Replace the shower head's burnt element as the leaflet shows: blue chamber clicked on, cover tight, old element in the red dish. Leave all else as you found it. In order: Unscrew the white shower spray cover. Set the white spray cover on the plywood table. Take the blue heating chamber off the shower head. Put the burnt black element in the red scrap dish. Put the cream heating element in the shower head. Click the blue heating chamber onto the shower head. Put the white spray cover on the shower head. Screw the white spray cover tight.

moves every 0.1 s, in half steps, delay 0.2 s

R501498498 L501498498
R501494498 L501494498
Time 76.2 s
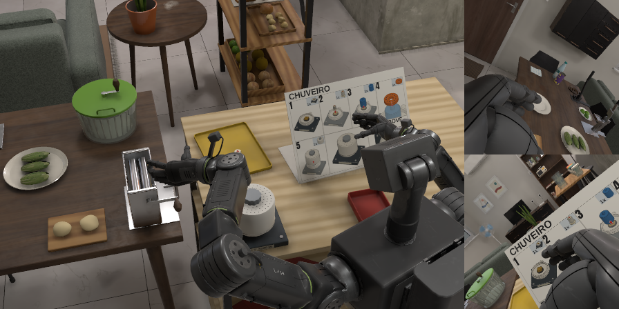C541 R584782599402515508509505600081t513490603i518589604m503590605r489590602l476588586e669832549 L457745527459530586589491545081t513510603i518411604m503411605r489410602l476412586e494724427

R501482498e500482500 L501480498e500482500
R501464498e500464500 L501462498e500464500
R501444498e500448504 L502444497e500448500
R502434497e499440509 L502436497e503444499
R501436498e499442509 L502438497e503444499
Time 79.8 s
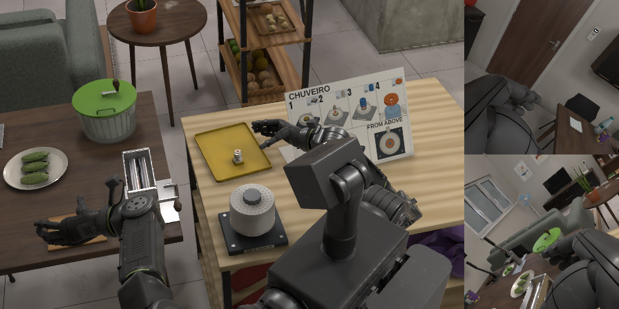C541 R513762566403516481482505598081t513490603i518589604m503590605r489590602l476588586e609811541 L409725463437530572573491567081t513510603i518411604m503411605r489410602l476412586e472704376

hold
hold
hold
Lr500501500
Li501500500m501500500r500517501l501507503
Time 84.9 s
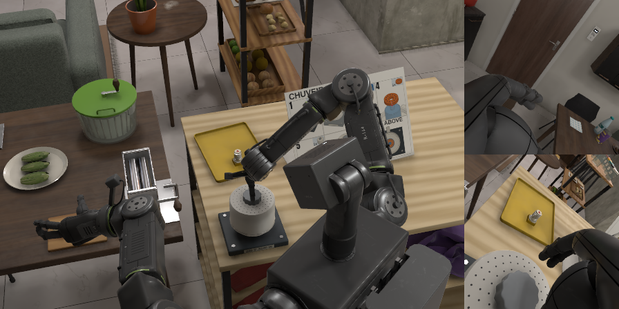C541 R507802558500600500495500600076t513495604i520583605m505583605r492534556l482533550e571723560 L410725463437530572573491567081t513511603i520411604m505411605r492466556l482467550e472704376

hold
hold
R504498498
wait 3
R503504502500506500500t500503500i500497500m500497500
R502512504500514500500t500505500i500495500m500495500e481500497
R502524508500522500500t500505500i500495500m500495500e466492490
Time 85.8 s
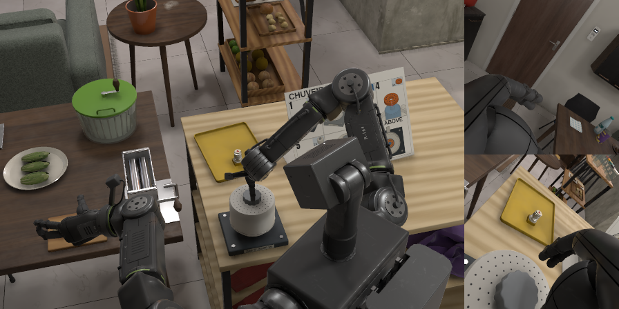C541 R507802558500600500495500600075t513495604i520583605m505583605r492534556l482533550e571723560 L410725463437530572573491567081t513511603i520411604m505411605r492466556l482467550e472704376

R502532508500526500500t500505500i500495500m500495500e456484484
R503538507500520500500t500506500i500497500m500497500r500500499e454486483
R502538504t500517500i500492501m500492500r500500498l500500498e459488483
R503532502t500504500i500498500m500498500r500500499l500501500e470496488
R502522501t500496500i500501500m500501500l500500501
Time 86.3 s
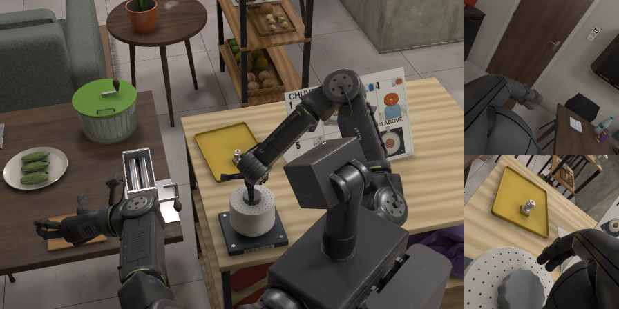C541 R507808559500600500509500600060t513504605i520576605m505576605r492534556l482533550e563721557 L410725463437530572573491567081t513511603i520411604m505411605r492466556l482467550e472704376

R503512499t500492500m500503500r500500501
hold
R503502499t500498500
hold
hold
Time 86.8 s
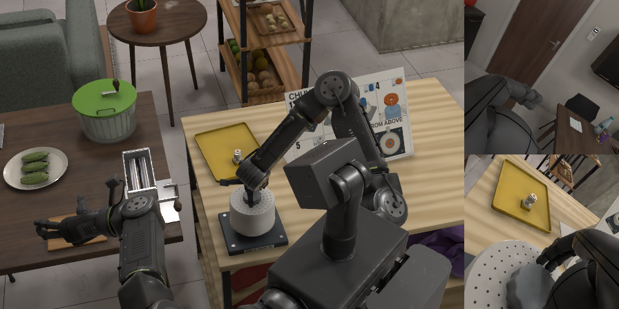C541 R507812560500600500510500600060t513503605i520575606m505576605r492533555l482533550e561721557 L410725463437530572573491567081t513511603i520411604m505411605r492466556l482467550e472704376

Rt500501500
Rt500504500i500496500m500494500
Rt500510500i500490500m500489500
Rt500511500i500490500m500488500
Rt500510500i500489500
Rt500506499i500498499m500496499l500500499
